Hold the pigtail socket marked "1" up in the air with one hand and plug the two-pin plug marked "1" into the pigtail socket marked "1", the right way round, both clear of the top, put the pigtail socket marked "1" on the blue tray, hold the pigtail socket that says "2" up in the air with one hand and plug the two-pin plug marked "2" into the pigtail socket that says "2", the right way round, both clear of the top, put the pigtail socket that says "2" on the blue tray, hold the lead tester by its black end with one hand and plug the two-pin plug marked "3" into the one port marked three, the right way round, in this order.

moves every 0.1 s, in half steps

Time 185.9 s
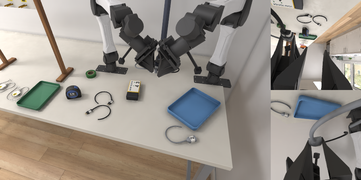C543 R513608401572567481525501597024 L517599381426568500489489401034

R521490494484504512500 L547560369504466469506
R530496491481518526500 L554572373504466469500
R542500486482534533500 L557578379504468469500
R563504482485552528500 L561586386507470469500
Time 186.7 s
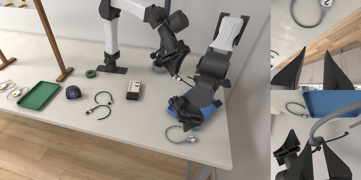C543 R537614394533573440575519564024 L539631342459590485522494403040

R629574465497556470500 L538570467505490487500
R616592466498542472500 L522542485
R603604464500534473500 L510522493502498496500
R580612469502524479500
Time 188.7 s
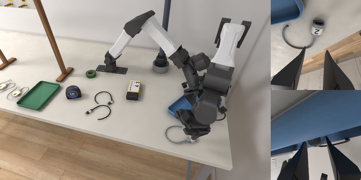C543 R566652384529566431593497536040 L548642343469594488526496403040

L529546517503500492500
L512548508503500494500
L504546502501500499500
L507548499
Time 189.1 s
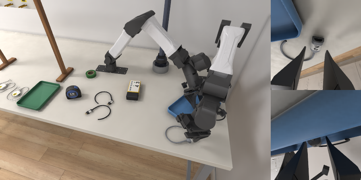C543 R566652384529566431593497536040 L550649344472595489526497403040

L503542503
L504530504501500499460
hold
L503512503
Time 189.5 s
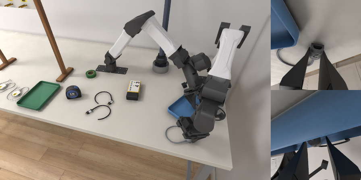C543 R566652384529566431593497536040 L551653344471595489526496403023

hold
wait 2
R506468495501496499500
R503422483500490497500
R464400476503486503500
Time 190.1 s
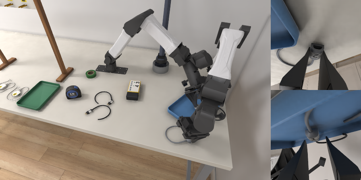C543 R566646382531567433592497539040 L551653344471595489526496403023

R409406473505486512500 L503506503
R369426474511488517500 L499474501501496499500
R353450481515490519495 L493436504501490499500
R347474495519494518500 L475406526506474497500
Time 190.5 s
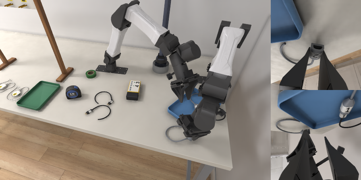C543 R542633377527575440589504546035 L550648345473596490530498405023

R343490507522498518500 L456394555510458496500
R342500519525504512500 L443404580512446495500
R346504523527512508500 L443424591512440495500
R349510526527524502500 L447446596512436492500
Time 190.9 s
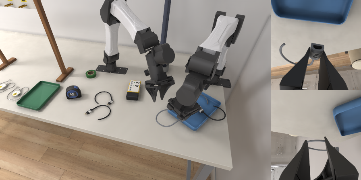C543 R513634380519586452591504542035 L540632360481598490561504421023

R348516525525538501500 L450458596509434492500
R349528523521554499500 L454470595506436492500
R352536518517568498500 L460476595503436492500
R364544509509576497500 L464488594500436492500
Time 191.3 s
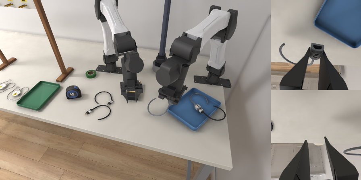C543 R485640383503591459600500506035 L532628378491599488588502453023

R373544498500580497500 L464496588499436493500
R376540490490582501500 L465502585495436494500
R374532489480580505500 L466506578492436497500
R367520495470574512500 L466514572487436498500
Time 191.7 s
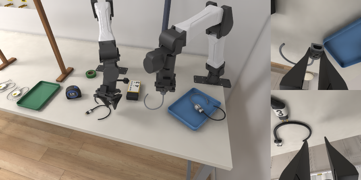C543 R462647381479588456590499456035 L525629393501599483600498492023

R364512507465566519500 L469524567486438500500
R381504516468550522500 L472534564484438501500
R413502521475532520500 L482542560483440502500
R453500517487514512500 L491556552481446504500
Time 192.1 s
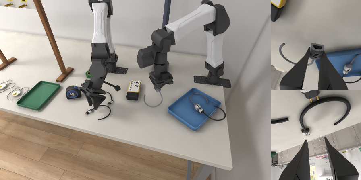C543 R442648383456574450574499432035 L520636405509597476595499532023

R480500511496506507500 L500570544481454504500
L507572531487466501500
L512564522493480498500
L511548512497490497500
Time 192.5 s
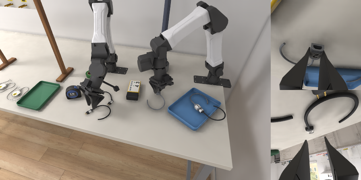C543 R441648384454573450573499432035 L521649411514595471587503550023

L512538508
L513530505
L511526503
L507516502497500497500
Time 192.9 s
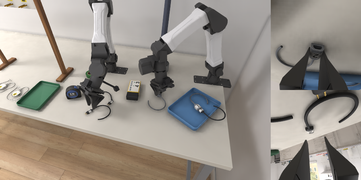C543 R441648384454573450573499432035 L523652411515595471586502551023

hold
hold
L506512503500498497517
L506510503
